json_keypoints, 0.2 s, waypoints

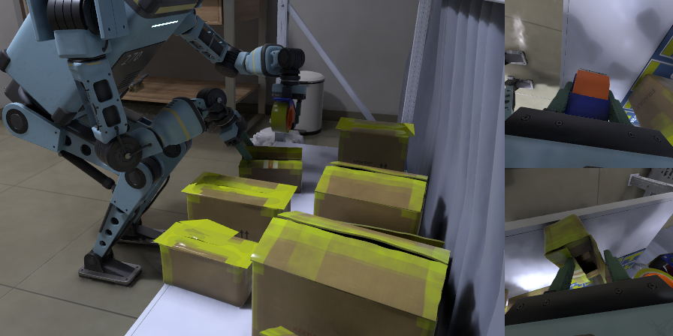R 438 81 417, 46 30 -83, -12 95 27, 55. L 531 275 468, -1 -18 -98, 100 -7 1, 58. Base. Camera 731 -1129 899, -21 89 -40, 97 23 0
{"right": {"points": [382.8, 45.4, 517.2, 443.0, 45.8, 406.9, 433.8, 117.0, 427.4]}, "left": {"points": [532.3, 296.0, 585.6, 570.1, 271.7, 467.8, 492.8, 277.4, 467.3]}, "base": [0.0, 0.0, 0.000]}

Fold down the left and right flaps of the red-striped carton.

{"right": {"points": [385.5, 25.1, 508.9, 444.1, 40.4, 399.8, 435.9, 103.2, 425.7]}, "left": {"points": [566.5, 268.6, 603.7, 591.6, 235.3, 486.1, 528.5, 260.9, 485.1]}, "base": [-0.1, 0.1, 0.000]}
